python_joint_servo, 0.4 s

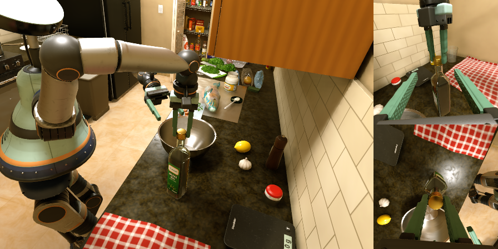R joints -8 147 0 94 -34 79 125, 386 -393 287, 0 0 -100, -84 54 0, 32. L joints 103 -1 -99 84 -20 9 -57, 395 -291 296, 1 -98 -21, -100 -1 -1, 79. Torso joints 394. Camera 79 -895 715, 45 70 -56, 87 -49 8
right.servo_j([-0.140, 2.562, 0.004, 1.634, -0.585, 1.380, 2.178])
right.gripper.move(0.032)
left.servo_j([1.806, -0.011, -1.728, 1.460, -0.357, 0.153, -0.990])
left.gripper.move(0.079)
torso.move(0.394)

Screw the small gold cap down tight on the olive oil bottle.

right.servo_j([-0.149, 2.555, 0.000, 1.641, -0.589, 1.370, 2.178])
right.gripper.move(0.000)
left.servo_j([1.711, -0.231, -1.748, 1.204, -0.388, 0.177, -1.016])
left.gripper.move(0.061)
